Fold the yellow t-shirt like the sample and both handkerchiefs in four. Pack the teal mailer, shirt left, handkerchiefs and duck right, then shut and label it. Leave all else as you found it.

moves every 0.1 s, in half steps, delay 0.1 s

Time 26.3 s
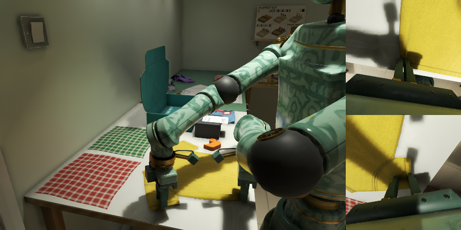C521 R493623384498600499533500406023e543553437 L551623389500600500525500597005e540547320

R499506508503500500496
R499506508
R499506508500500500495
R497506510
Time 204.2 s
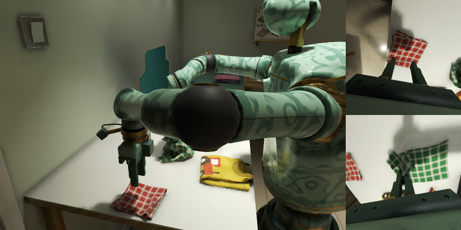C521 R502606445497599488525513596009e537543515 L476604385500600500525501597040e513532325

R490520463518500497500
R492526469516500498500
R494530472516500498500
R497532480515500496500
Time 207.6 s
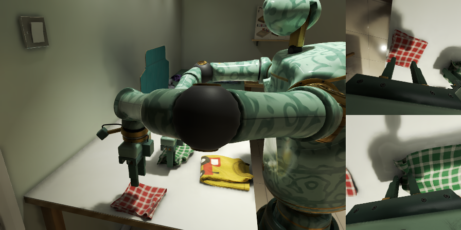C521 R498622431499600498525503597030e531550496 L476603385500600500525500597040e513532325

R500504493500500500506
R498504494
R498504494500500500506
R500504493
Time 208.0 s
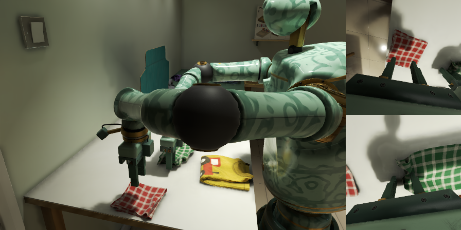C521 R498622430499600498525502597042e531551494 L476603385500600500525500597040e513532325

R500504493498500501505
R498504491
R500504493499500498506
R500504493
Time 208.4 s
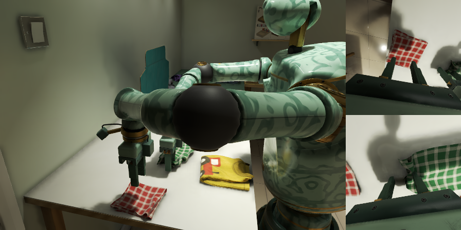C521 R498622429499600498525502597054e531551493 L476603385500600500525500597040e513532325

R499504496
hold
R500504497498500501500
hold
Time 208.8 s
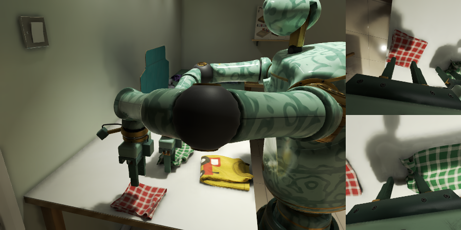C521 R498622428500600498525502597054e531551492 L476603385500600500525500597040e513532325

hold
hold
R502494499
R502484499
R500470500
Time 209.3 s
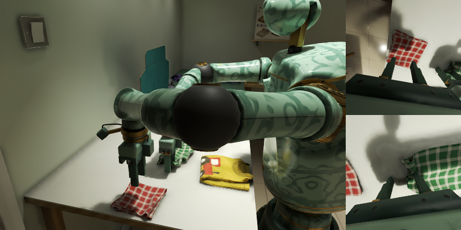C521 R498621428499600498525502597054e530550492 L476604385500600500525500597040e513532325

R500460503500502500490
R499456508
R498456511500500500489
R495456516
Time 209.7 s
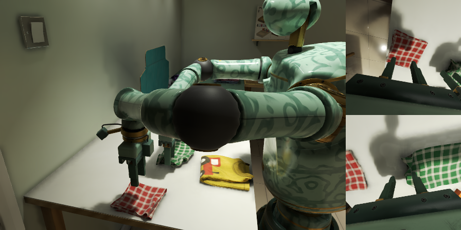C521 R497613429499600498525503597033e531544494 L476603385500600500525500597040e513532325

R492460519500500500497
R492470519
R497482512
R499492506
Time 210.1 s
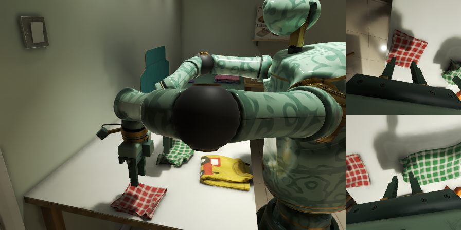C521 R496606433499600497525503597030e531540497 L476603385500600500525500597040e513532325

hold
hold
hold
R502498503 L504498505500500500497
R504498509500500500497 L506498508500500500494
